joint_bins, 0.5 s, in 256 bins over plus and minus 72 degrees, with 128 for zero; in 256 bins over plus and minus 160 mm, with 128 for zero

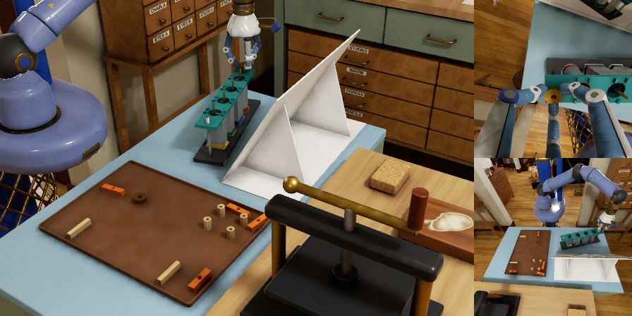R joints -81 60 -58 63 48 80 134, 406 474 932, 0 -1 -100, -24 -97 1, 24, tips 0 -19 145, 18 10 146, -17 11 146. Torso joints 504. Base. Camera 1264 -802 1660, -48 68 -56, 83 56 -3

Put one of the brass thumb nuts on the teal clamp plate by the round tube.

127 129 125 128 131 129 138 51 128 119 131 138 134 132 116 135 133 129 128 128 128
